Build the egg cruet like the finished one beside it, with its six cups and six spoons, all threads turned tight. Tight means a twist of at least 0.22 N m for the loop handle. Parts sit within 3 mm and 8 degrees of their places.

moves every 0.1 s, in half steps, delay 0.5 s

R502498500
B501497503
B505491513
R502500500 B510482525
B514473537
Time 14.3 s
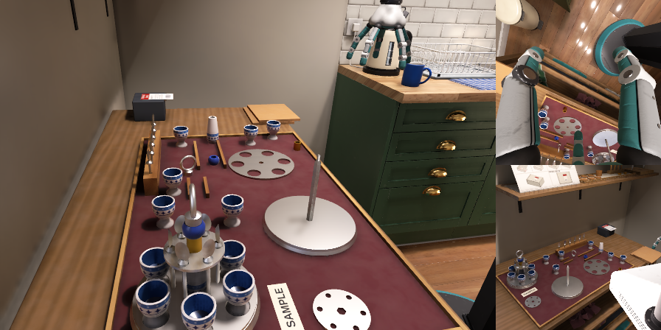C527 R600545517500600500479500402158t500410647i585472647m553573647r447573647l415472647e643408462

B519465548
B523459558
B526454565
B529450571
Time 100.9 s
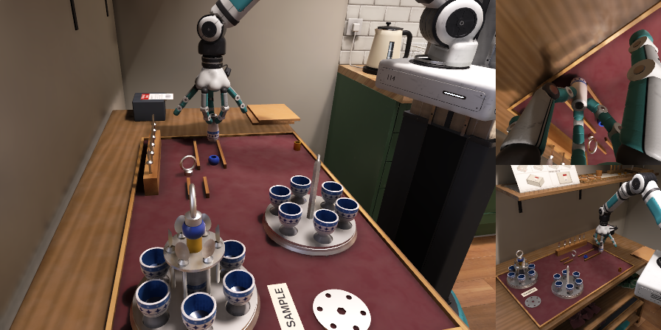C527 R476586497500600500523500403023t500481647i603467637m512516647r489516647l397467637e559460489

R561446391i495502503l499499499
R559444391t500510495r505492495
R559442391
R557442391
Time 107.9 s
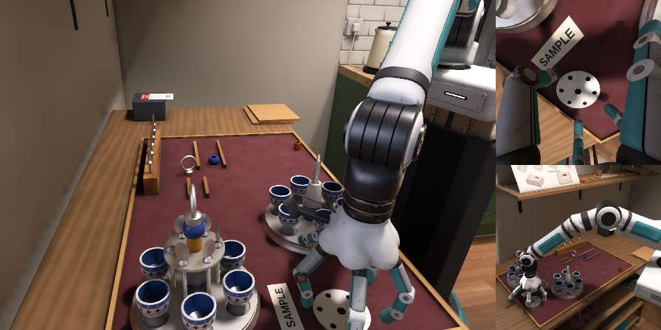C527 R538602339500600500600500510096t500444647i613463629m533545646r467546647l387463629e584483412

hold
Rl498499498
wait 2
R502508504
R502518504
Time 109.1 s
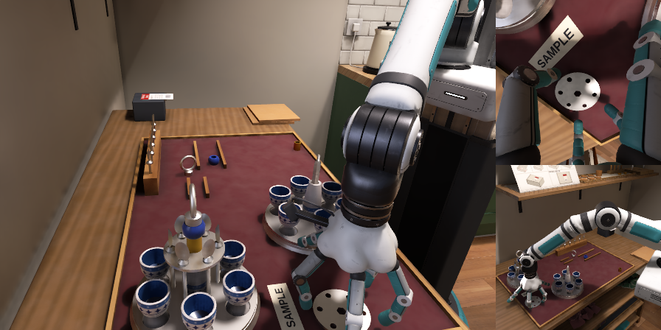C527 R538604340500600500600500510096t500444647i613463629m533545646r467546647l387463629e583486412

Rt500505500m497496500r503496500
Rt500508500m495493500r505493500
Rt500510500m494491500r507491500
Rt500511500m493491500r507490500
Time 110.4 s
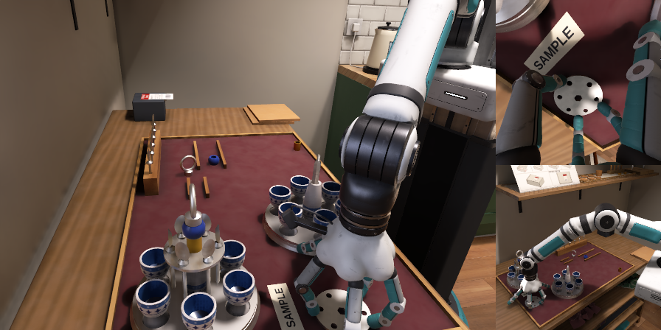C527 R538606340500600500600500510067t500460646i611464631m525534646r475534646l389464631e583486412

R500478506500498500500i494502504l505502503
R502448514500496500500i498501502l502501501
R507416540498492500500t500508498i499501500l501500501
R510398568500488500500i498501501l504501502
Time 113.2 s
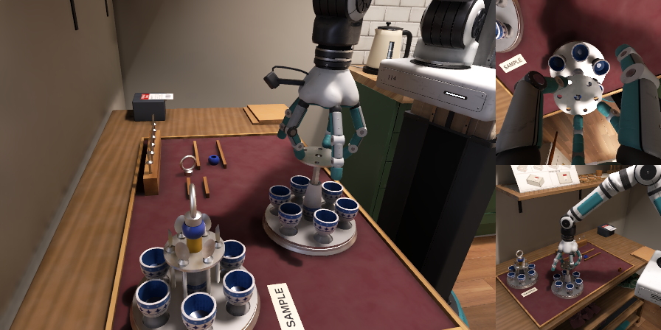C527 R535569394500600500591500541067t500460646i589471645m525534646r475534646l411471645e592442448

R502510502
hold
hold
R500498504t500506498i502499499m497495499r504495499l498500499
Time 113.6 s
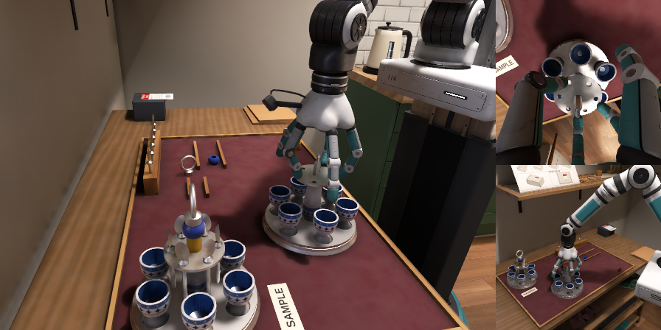C527 R535580394500600500591500541067t500460646i589471645m524534647r475534646l411471645e588446445

Rt500499499i510496495m501500499r500501499l489497494
Rt500490500i520493488m505507500r496507500l487496492
Rt500487500m507509500r494509500l484495489
R500496502i512496491l486495489
R502494502i506498494l489496491
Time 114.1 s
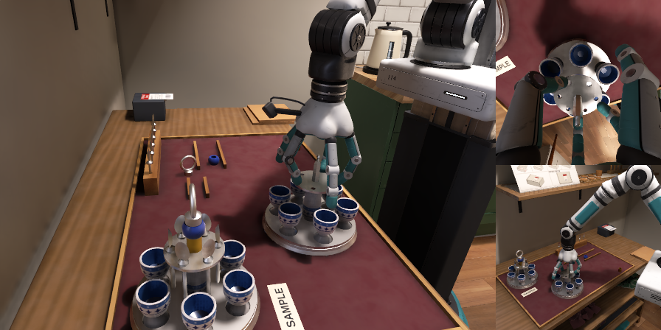C527 R535581394500600500591500541067t500460646i589471645m524534647r475534646l411471645e587446444

R502480504i504499496l494498495
R502466512i503499497
R505464546500508500500i502499498
R508472584502522500500t500501500i504499497m499499500r501499500
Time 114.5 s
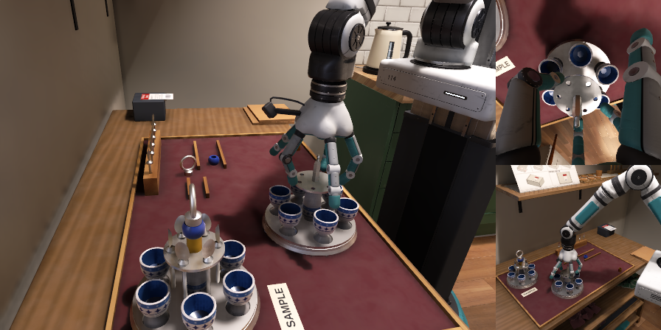C527 R535581394500600500591500541087t500448646i608465633m530541646r470541646l394465634e587446444

R509484610502542498500t500505500m497496500r503496500
R507496624500558498500t500508500m495493500r505493500
R505504628502572498500t500510500m494491500r506491500
R503508628504580496500t500511500m493491500r507491500
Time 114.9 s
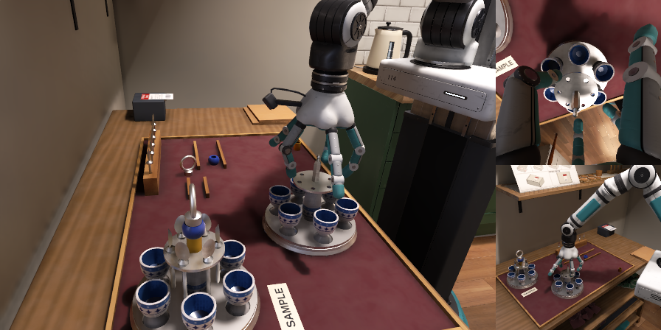C527 R535575398500600500592500538090t500447646i610464632m531543646r469543646l388463629e590443448

R503512628504586496500t500511500m493490500r507491500
R503514628504590498500t500511500m493491500r507491500
R503514628506590498500t500511500m493490500r507491500
R503514628508590498500t500506500m498496500r503496500
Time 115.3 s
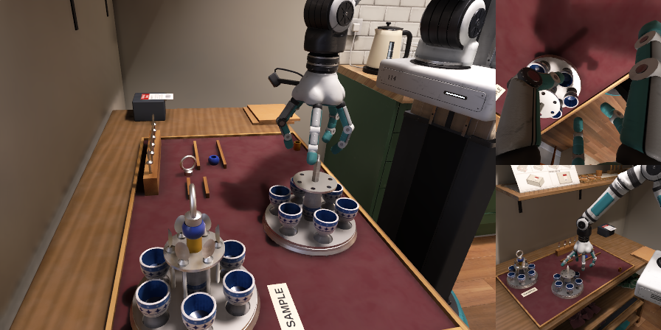C527 R536574424501600500600499497075t500454646i612464629m527537646r473537646l388463629e594436461

R505516628508590498500t500503499i498500501m498497499r502497499l501500501
R511518626508586498500t500500501i500499500m499499500r501499500l499500500
R515528620508578498500t500503500i501500499m497497500r503496500
R517540608508570498500t500501500i501500500m499499500r501499500l501500500
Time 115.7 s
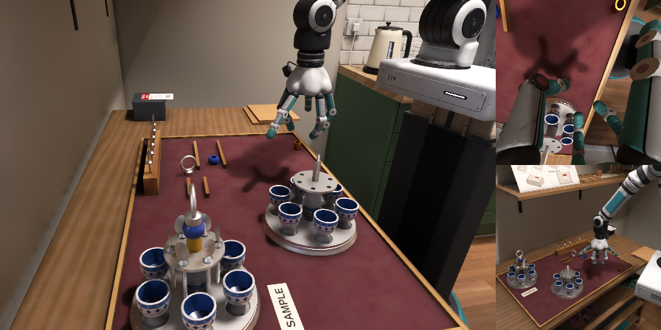C527 R536577451504600501577497436047t500469646i613463629m518525647r481526647l388463629e593434471

R514560576506556498500t500506498i497501503m497496498r503496498l503501502
R509572542506542500500t500502500i501500499m499499500r501499500l499500499
R504564516504524500500t500501500i501500499m499499500r501499500l497499497
R502544504502510500500t500498501m501501501r499501501
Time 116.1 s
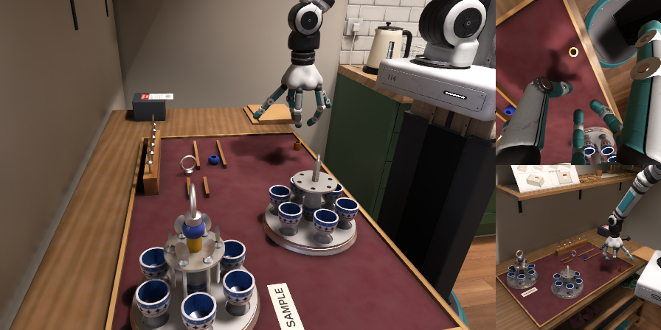C527 R538582479507600502522500403040t500472647i613463628m516522647r484523646l387463629e591435481

R502522502t500500501m500499500r499500500
Rt500504499i500500499m498497499r502497499l498499498
Rt500501500i502499498m500499500r500500501l496499496
R502498500i504499497m500501501r500500501l497499498
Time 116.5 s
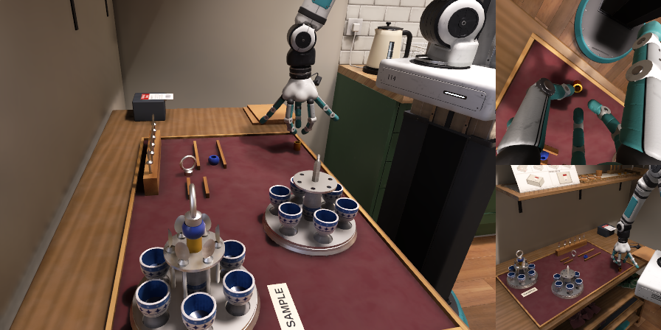C527 R540595490508600502490503401034t500475646i612464630m514520646r485520646l391465633e579441486

Rt500498501i504499496l496499496
Ri502499498
R502500500
hold
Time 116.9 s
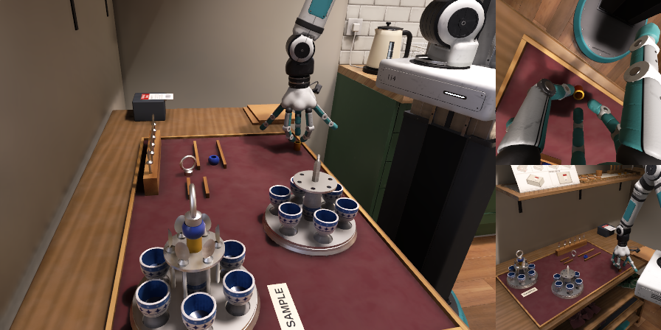C527 R540598490508600503488504401031t500477646i610464632m514519646r486519646l391465633e577443486

hold
hold
R502510500
R502522500
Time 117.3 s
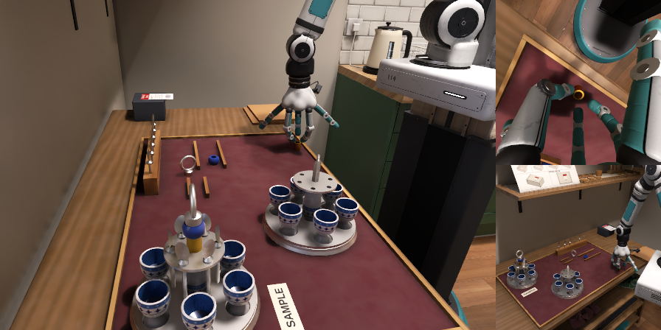C527 R540599490508600503489504401034t500475647i614463628m514520647r485520647l388464629e577443486

R500528500
R500524500t500502500m499498500r502498500
R502516500t500505500m497495500r504496500
R502506500t500505500r504495500
Rt500505500m497495500r503495500
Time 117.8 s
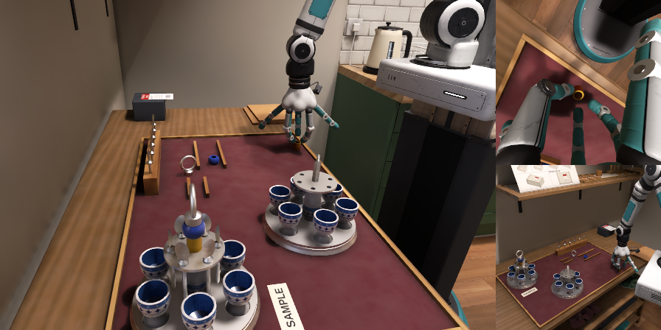C527 R541600490508600503489504401034t500475647i613463629m514520647r485520647l387464629e574445486

Rt500505500m496495500r503495500
Rt500505500m496495500r504495500
Rt500501499m499499499r504495499
R502500502t500503498m498497498r502498498
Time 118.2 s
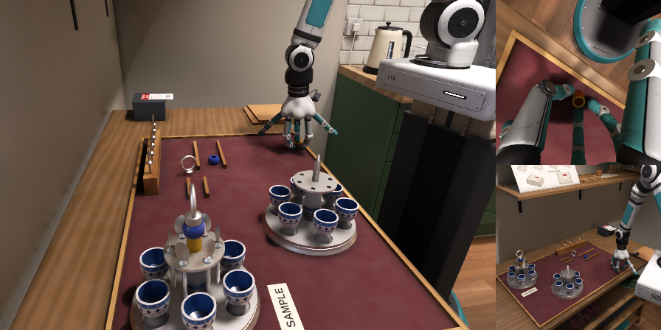C527 R540605489508600503489504401028t500478647i613463629m513518647r487518647l387464629e571447486

Rt500506497i498501502m496494497r503496497l503501503
Rt500507497i495502505l505502504
Ri494502506m497495497r502497498l506502505
R502488498i494502505l506502505
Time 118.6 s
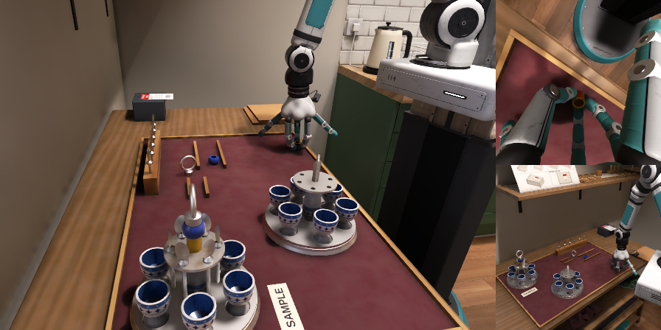C527 R540605489508600503489504401018t500483648i613463629m510514648r491513648l387464629e571447486

R502470494i495502504l505501504
R501452470i496501503l506502504
R498440434i495501503l506502504
R496440404i496501503l505502504
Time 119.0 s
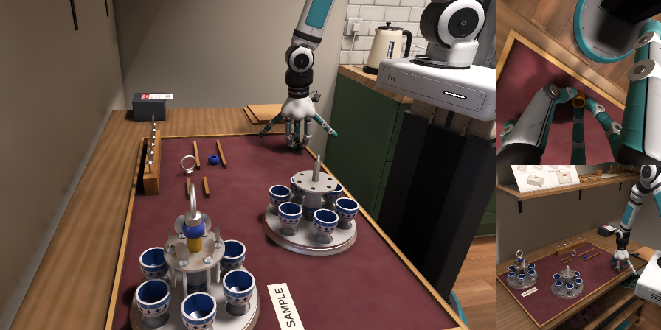C527 R540605489508600503489504401016t500483647i610464632m509513648r491512647l391465632e571447486

R497448390500500500500i496502503m498494497r502496498l504501503
R495454386t500507497i495502503m497493497l505502503
R493456386t500508496r503495497l505502503
R493454386i495501503l506502503
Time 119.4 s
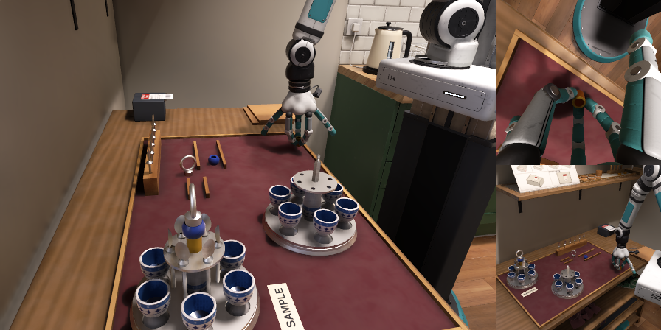C527 R540598485508600503488504401016t500483647i604466637m509513647r491512647l398467637e579441481

R493452386i494502503m497493496l506502503
R491450388
R491446390
R491444390i497501502l502500501
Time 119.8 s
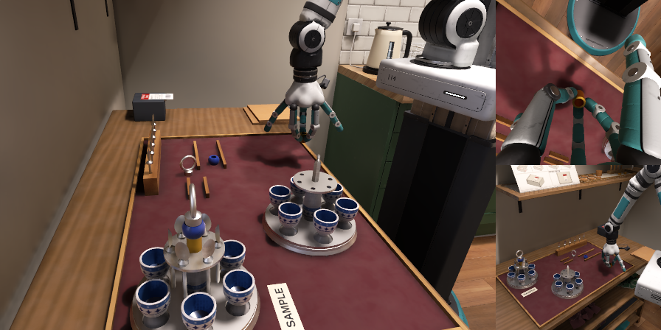C527 R539587460508600504489505401016t500483647i598468641m509513647r491512647l403469641e587437471

R491442392
R490438396
R488434398
R490442404
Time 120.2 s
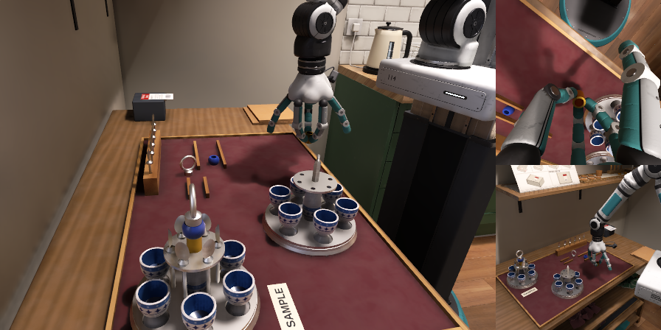C527 R538576435508600504488505401016t500483647i592470644m509513647r491512647l409471644e592436463

R492456416
R495486438
R497520466
R498538488
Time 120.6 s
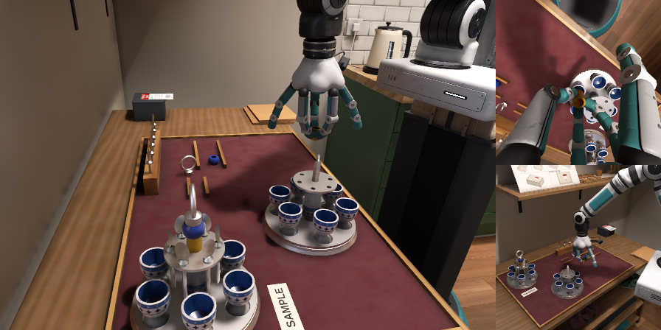C527 R536563411508600504489504401016t500483647i590471645m509513647r491512646l411471645e594437457

R500534498t500506497i501500499m499494497r501497499l498500499
R502520502i504499498l496499498
R502508504i505498497l495498497
Ri505498497l495498498
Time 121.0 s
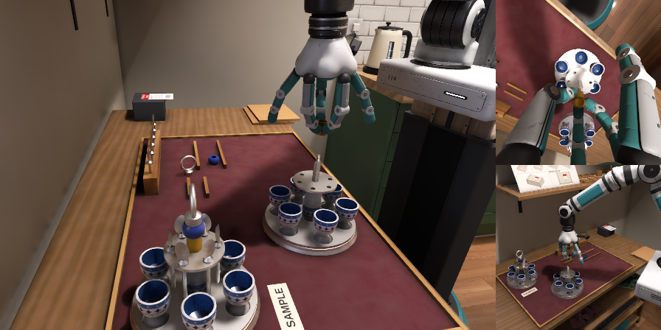C527 R534557394508600503489504401016t500483647i590471645m509513647r491512646l411471645e592441450

hold
hold
hold
Ri501500499l499500499
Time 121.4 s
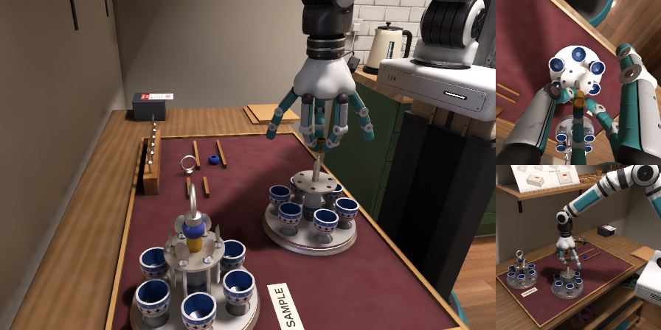C527 R534564393508600503488504401016t500483647i592470644m510513647r491512647l409470644e590443448

R500496504
hold
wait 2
R502508502
R502520504
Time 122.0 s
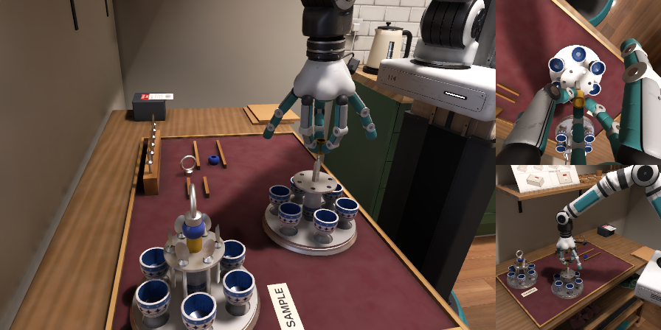C527 R534564393508600503488504401016t500483647i595469642m510513647r491512647l404469642e590443448

R500530504500500502500
R500536504
R502546502
R502548502
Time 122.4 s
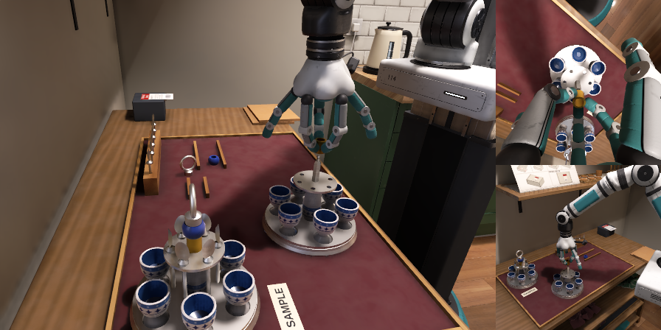C527 R534564393508600503488504401016t500483647i596469641m510513647r491512647l403469641e590443448

R502538504
R502524504
R502510502
hold
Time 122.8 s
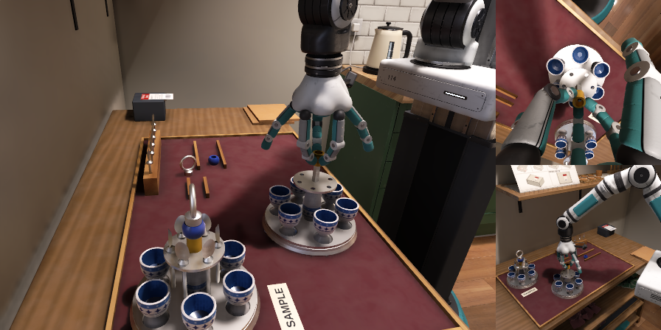C527 R534573393507600503488504401016t500483647i596469641m510513647r491512647l403469641e587446445

Ri500500501m497494498l501500500
R500500504
Rt500505498m498496498r501498499
Rt500502499i499500500m500499499r500499500l499500500
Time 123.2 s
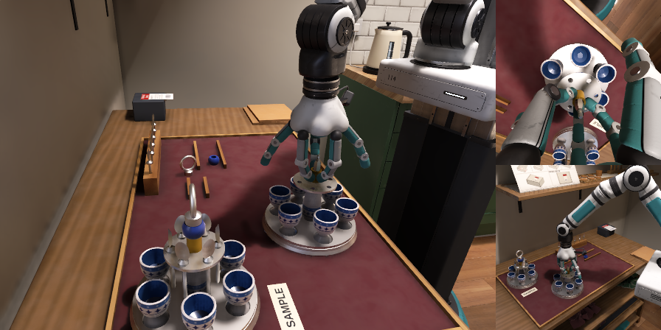C527 R534579393507600503488504401016t500483647i596469641m510513647r491512647l403469641e585448443

R502502502t500499500i500500499m501500500r500501500
Rm501500500
Rt500499500m501501500r499501500
Rr499501500
R500494504t500497500m502503500r498503500
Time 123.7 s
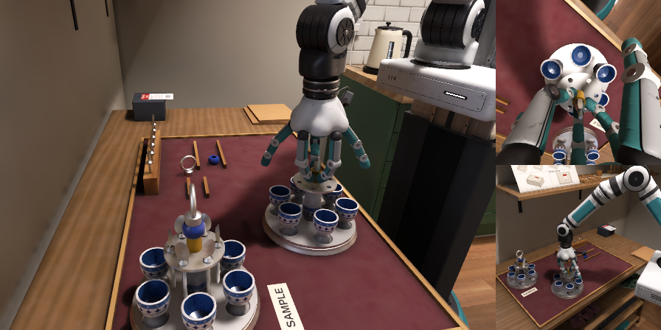C527 R534579394507600503488504401017t500483647i596469642m510513647r491512647l404469641e585448443

R500474504t500495500i505498497m503504500r496506500l495498497
R498450502i509497494r496505500l490497493
R490424502500504500500t500498500i510497494l488496491
R474412505500512502500i509497494l490497492
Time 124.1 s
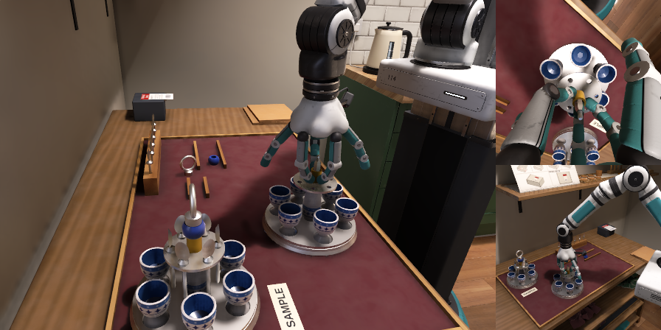C527 R534580393507600503488504401020t500481647i596469641m511515647r491513647l403469641e585448443

R442434519500522504500i507498494m500500499l493498494
R413468532502532504500t500503499i505498495m498497499r502498499l496499496
R395498546502542506500t500506500i503499497m496495500r503495500
R389514555500550508500t500506500
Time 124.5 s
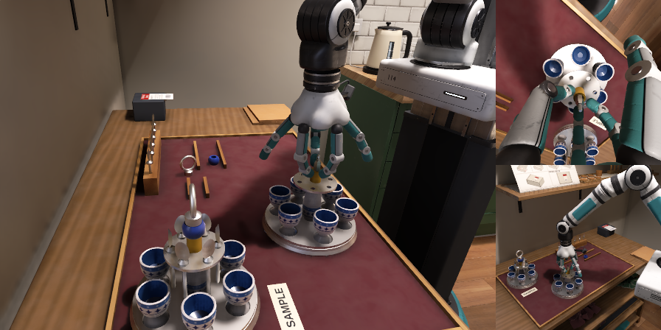C527 R533572393507600503488504401030t500477647i603467637m514518647r487518647l397467637e588445446

R389520561498554510500t500505500m497496500r503496500
R391522561498558510500t500504498m497497498r502497498l500500501
R391524559498558510500t500507497i499500500m496495497r504495497l502500502
R391524559498558510500t500501500i504499496m499500500r501499500l500499500
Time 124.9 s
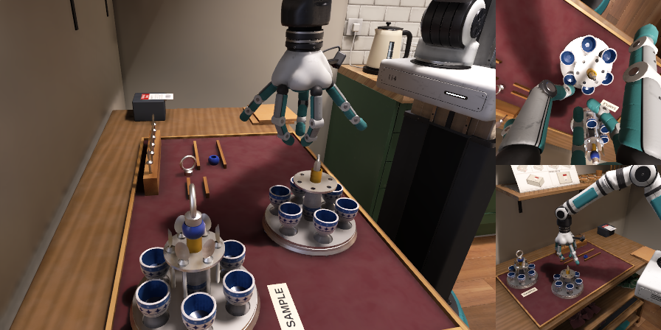C527 R519561398505600502469504405028t500478647i609464633m513517647r487518647l388464630e583446450

R389522557496556510500t500498501i504499496l499500499
R385520553494554510500i505499496
R381516543494550508500i502499498
R383512533496542508500i503499497
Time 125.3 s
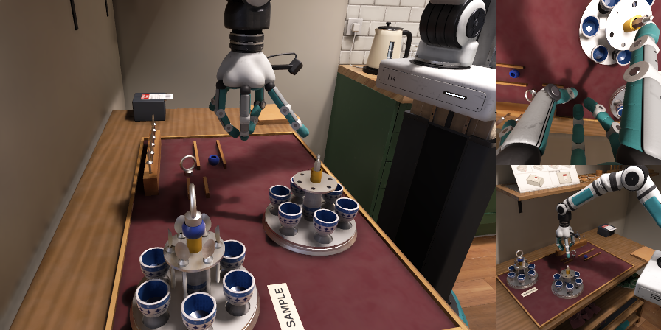C527 R494566410500600500432500426015t500485646i610464632m509512646r490513646l387464629e571454453

R400514514498528506500
R422516498498516504500
R454522493
R484528496500502502500
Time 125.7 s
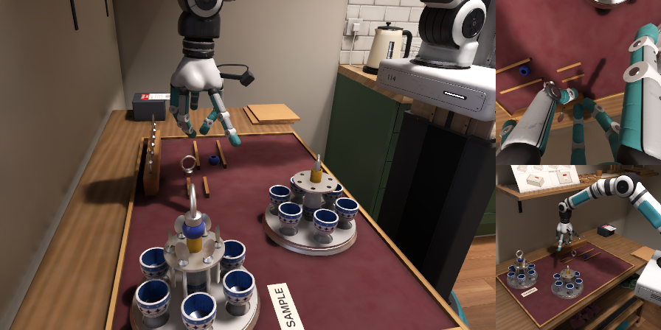C527 R468571422494600499408493461015t500485646i611464631m508512646r491512646l387464629e557468456

R498530498
R502526500
R502524502
R502520502
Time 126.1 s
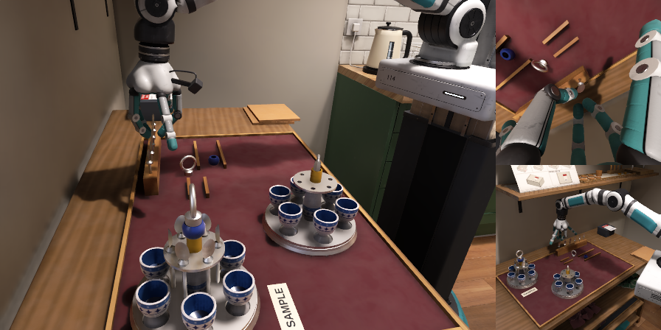C527 R447575424491600498403491479015t500484646i613463629m509513647r491512646l387464629e547489456

R502518502
R502514502
hold
hold
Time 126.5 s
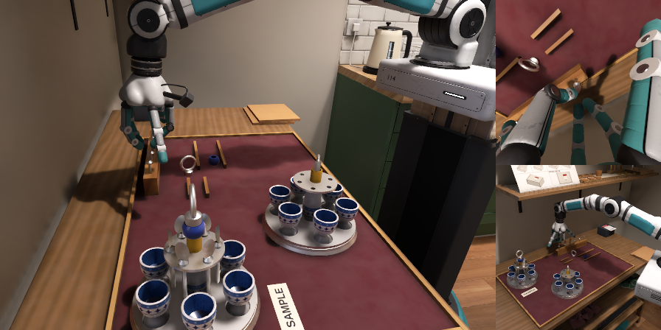C527 R446581423490600498403490480015t500484646i613463629m509513647r491512646l387464629e546493455

hold
hold
hold
hold
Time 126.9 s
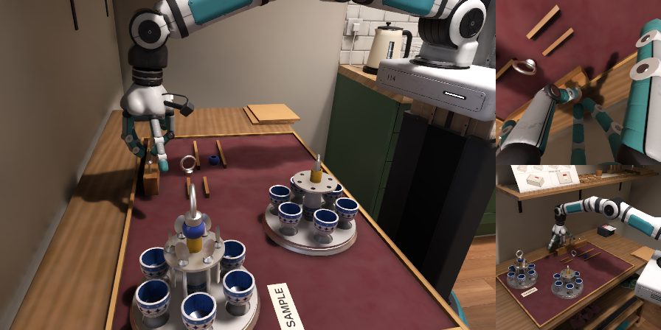C527 R446585423490600498403490480015t500484646i613463629m509513647r491512646l387464629e546495455

hold
R504498500
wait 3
Rt500502500m500499500r501499500
Rt500503499i498501502m499497499r502498499l502500502
Rt500501500i499500500m500499500r501499500l500499500
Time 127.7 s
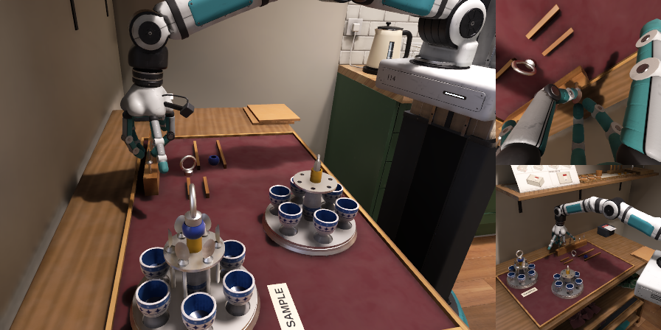C527 R446585423490599498403490480015t500484646i613463629m509513647r491512646l387464629e546494455

Rt500503500m498497500r502497500
Rt500503501i501500499m498497501r502497501
Rt500504500m497496500r503496500
Rt500505501i501500500m496496500r503495500l500501500
Rt500505500m495494501r505494501
Rt500501499m496496500r503497499
R504500502t500504496i497501503m496496495r504496495l503501503
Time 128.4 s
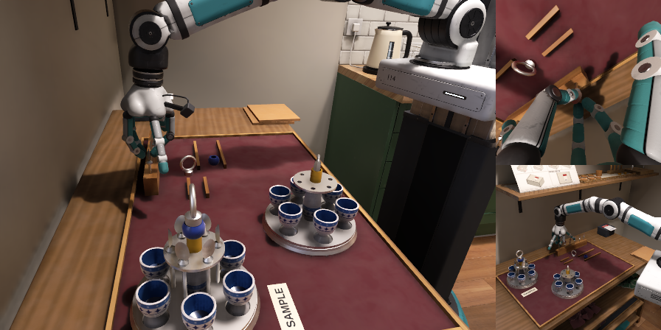C527 R447585423490599498403490480010t500487646i612464630m508510647r492510647l387463629e546494455

Ri495501504l506502505
Ri495501505
Rt500503498i496501504m497497497l506502505
Ri494502504m497497498l506502504
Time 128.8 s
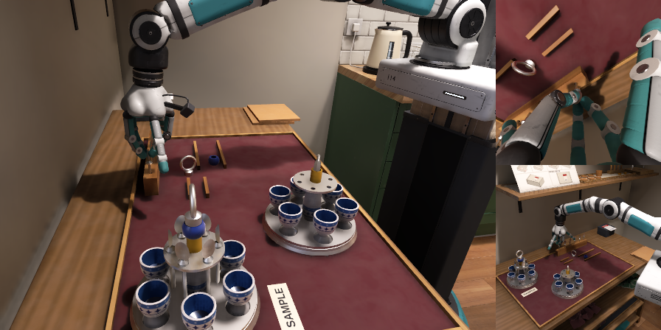C527 R446585423490599498403490480004t500491648i613463629m507508650r493508650l387464629e546494455

Ri497501503l506501504
Rl505501503
R502494502
R502476502
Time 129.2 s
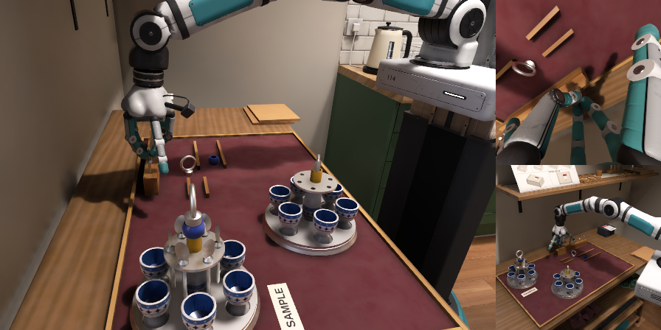C527 R447585423490600498403490480004t500491646i608465633m507508647r493508647l393466634e546494455

R502452502
R504432502
R512426504
R536452507498504500500
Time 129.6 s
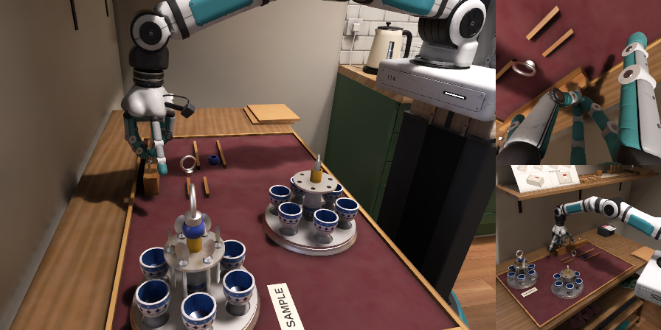C527 R447585423490600498403490480004t500491646i603466638m507508647r493508647l399467638e546494455

R562484511498508500500
R584504510500520498500
R596510504500534498500
R606506497500546498500
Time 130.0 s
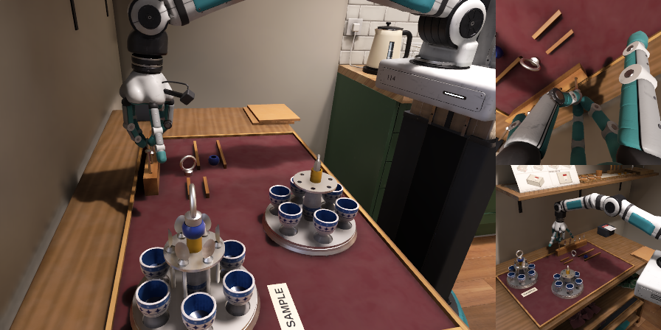C527 R447576423490599498403490480004t500491646i603466637m507508647r493508647l400467639e547489456

R614488487498558496500
R619466477498566496500
R615448469500570496500
R607436463500568496500
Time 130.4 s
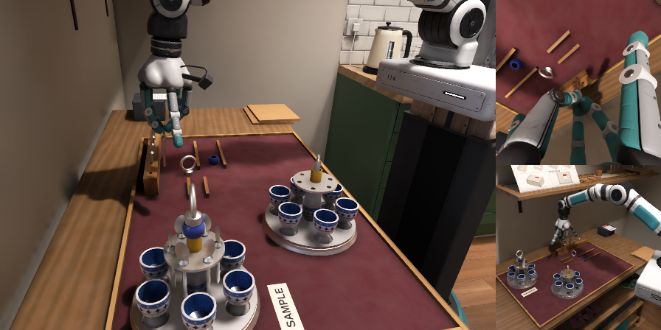C527 R461571425490599499401490491004t500491646i603466637m507508647r493508647l400467639e558467457

R599428458500562496500
R595424456500550496500
R593420454500530498500
R591420450500512498500
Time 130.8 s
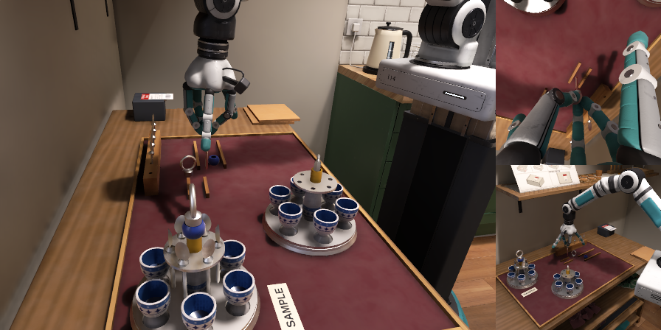C527 R486567421491600502407491535004t500491646i603466637m507508647r493508647l400467639e573450457

R589420446
R587428442
R588438436500500498500
R582464436
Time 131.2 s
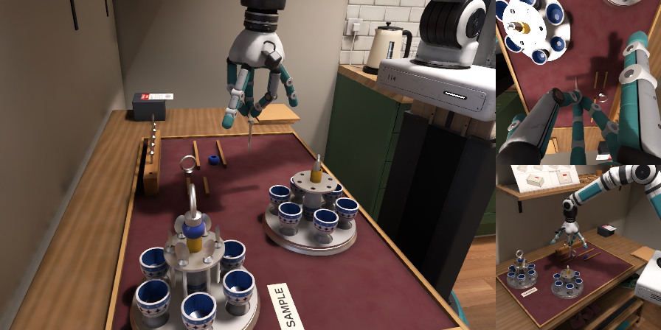C527 R508552412494600505429492570004t500491646i603466637m507508647r493508647l400467639e590439457

R563504445
R541538463
R520552482
R506550494
